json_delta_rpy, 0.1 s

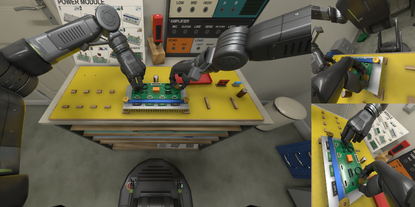R 481 -93 77, -1 1 -100, 74 67 0, 17, tips 13 31 124, 24 61 126, 6 63 126, -10 43 56, -22 42 51. L 484 92 75, 0 -1 -100, 75 67 -1, 17, tips 15 -31 125, 24 -63 125, 6 -63 125, -10 -43 56, -22 -42 51. Base. Head 0 45. Camera 181 0 410, 54 0 -84, 0 -100 0

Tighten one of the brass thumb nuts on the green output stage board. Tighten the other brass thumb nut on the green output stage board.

{"right": {"position": {"x": -0.3, "y": 0.9, "z": 0.3}, "rotation": {"roll": -0.4, "pitch": 0.1, "yaw": -4.8}, "grip": 0.02, "thumb": {"thumb_x": 1.3, "thumb_y": -1.0, "thumb_z": 0.6}, "middle": {"middle_x": 0.4, "middle_y": -1.4, "middle_z": -0.5}}, "left": {"rotation": {"roll": 0.1, "pitch": 0.2, "yaw": -5.4}, "grip": 0.02}}
